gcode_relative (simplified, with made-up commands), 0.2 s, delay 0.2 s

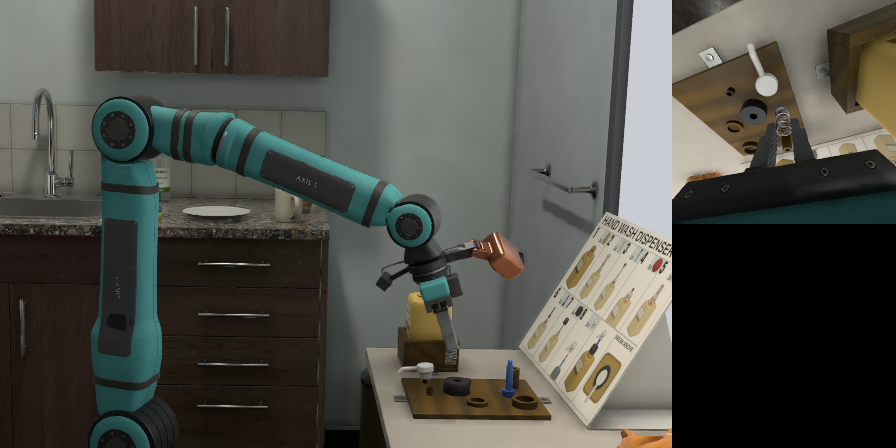R 535 -375 85, 28 -16 -95, 48 88 0, 19. Camera -359 -1790 549, 42 89 -16, 91 -42 3

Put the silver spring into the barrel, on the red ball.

G91 G1 X7.0 Y27.4 Z37.6 A0.3 B0.3 C0.6 S10.5
